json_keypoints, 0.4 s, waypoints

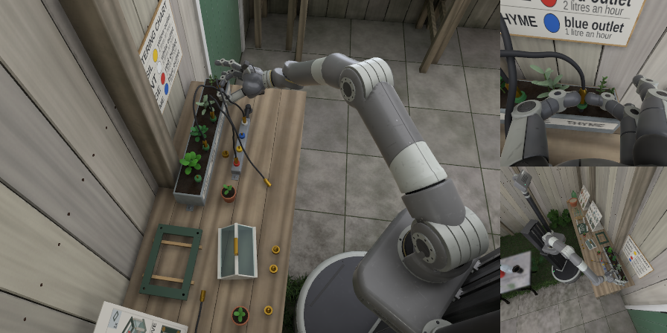R 896 -106 125, 77 56 -32, 59 -80 3, 6, tips 0 -17 158, 30 94 176, 0 12 161, -30 94 176. Base. Camera 164 471 1150, 36 -35 -87, -73 -68 -3
{"arm": {"points": [803.9, -172.8, 164.0, 888.3, -95.8, 125.1, 903.6, -116.5, 125.8], "thumb": [0.0, -16.9, 158.0], "index": [30.3, 94.3, 175.9], "middle": [0.0, 12.1, 160.6], "ring": [-30.3, 94.1, 176.2]}, "base": [0.0, 0.0, 0.000]}

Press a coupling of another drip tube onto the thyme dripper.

{"arm": {"points": [804.5, -171.9, 165.3, 890.2, -97.5, 125.1, 902.1, -113.6, 125.6], "thumb": [0.0, -12.9, 155.1], "index": [30.3, 110.3, 166.9], "middle": [0.0, 5.0, 154.7], "ring": [-30.3, 114.5, 165.1]}}
